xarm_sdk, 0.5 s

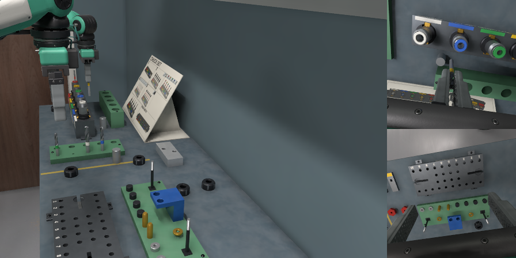R 461 -425 333, 0 0 -100, 0 100 0, 110. L 608 260 214, 1 0 -100, 2 100 0, 7. Base. Camera 436 -1146 568, 39 84 -38, 91 -40 6
right.set_servo_cartesian([461.0, -425.1, 333.4, 179.9, 0.2, 180.0])
right.set_gripper_position(850)
left.set_servo_cartesian([607.7, 259.6, 213.8, -179.9, 0.4, 178.9])
left.set_gripper_position(53)
base.move(0.0, 0.0, 0.0)

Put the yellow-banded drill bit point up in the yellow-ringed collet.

right.set_servo_cartesian([460.8, -424.8, 333.6, 180.0, 0.2, 180.0])
left.set_servo_cartesian([586.3, 380.0, 249.0, -180.1, 0.2, 179.0])
left.set_gripper_position(0)
base.move(0.0, 0.1, 0.0)
